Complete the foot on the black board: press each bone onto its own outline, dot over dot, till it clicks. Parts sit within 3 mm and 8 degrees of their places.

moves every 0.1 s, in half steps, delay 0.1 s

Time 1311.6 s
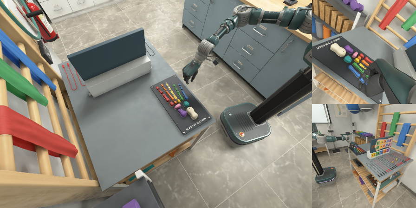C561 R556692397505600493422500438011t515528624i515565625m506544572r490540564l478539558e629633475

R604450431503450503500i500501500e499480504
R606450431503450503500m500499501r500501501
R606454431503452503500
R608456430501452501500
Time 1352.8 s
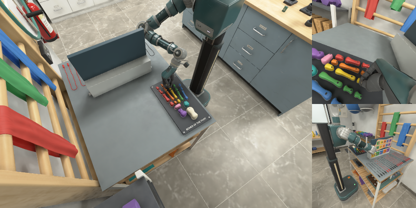C561 R521709402514594470410499456000t515540625i517550625m507544574r490540566l479539559e480662487

R501532501m500500497r500500497l500500497
R504536501m500500497r500500497
R504534501504500499500i500494498m500500497l500501498
hold
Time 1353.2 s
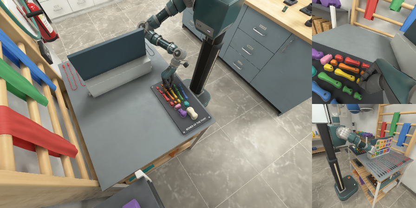C561 R521710402513594468410498456000t516537625i518549625m507544570r491540562l479540556e480663488

Rr499501499
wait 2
R504538501
R504542501
R506542503e504506501
hold
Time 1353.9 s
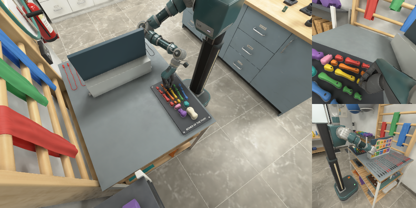C561 R521710401514594468410498456000t516537625i517548624m507544568r490541561l479541555e480663488

hold
hold
R506520503
R504498504507498499500t500508498i501497499
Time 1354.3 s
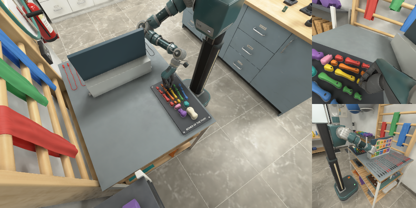C561 R521710401514594468410498456000t516537625i517548624m507544568r490541561l479541555e480662488

R496468507501486499500t500501500i501498500
R486436514494474497500t500497500i500501500e463442545
R476406518490458496500t499492500i498509501m500500503r500500502l500500502e450410572
R473388518490446496500t500489500i498514501m500500504l500499503e451390590
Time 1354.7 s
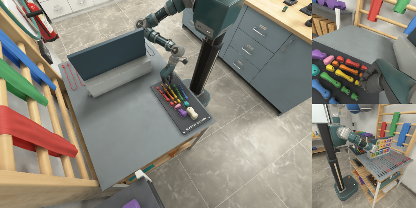C561 R519703403518594470415500447000t516538625i518549625m507544568r490541561l479541555e476657492

R476376513494444497500t500485500i498517500m500500505r500500502e461382578
R483372506499448499500t500483500i499518500m500500502r500500502l501499502e474384551
R496370493506454503500t499489500m500500502r500500502e479392515
R507368482510462507500t500495500r500500502e483398480
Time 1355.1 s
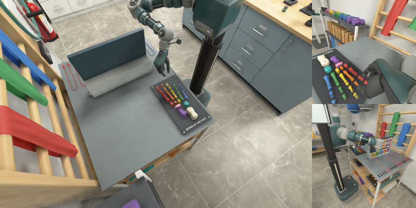C561 R514678406531592476441499419018t516522625i515567625m507544573r490540564l478540558e467633506

R524372470514476514500t500501500l500500501
R540384461520492520500i500501500
R560408452525514526500t500502500
R574438444527534530500e548390318
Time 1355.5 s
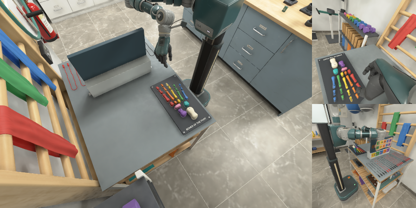C561 R517651401524597491457503410025t515518625i515574626m507544574r490540566l479539559e465612493

R582492444525544531500e578410311
R580542447522544534500
R567584457514526534500
R551610466508504531500
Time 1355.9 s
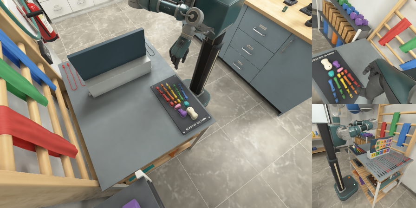C561 R532648390501600506432505427025t515519625i515574626m507544574r490540566l478539560e481593453

R530622476503484525500e544568431
R514622483498468521500e510612468
R501610493497460514500e484616501
R494594497494458508500
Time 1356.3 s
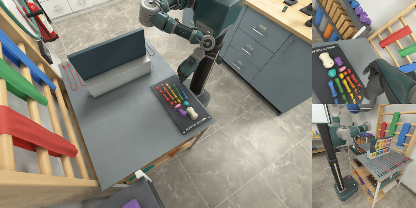C561 R539672384480598508438494421025t515519625i515574626m507544574r490540566l478539560e491608436

R492572500494464503500e472546531
R491550503496472501500
R496526501499484501500
R500510500
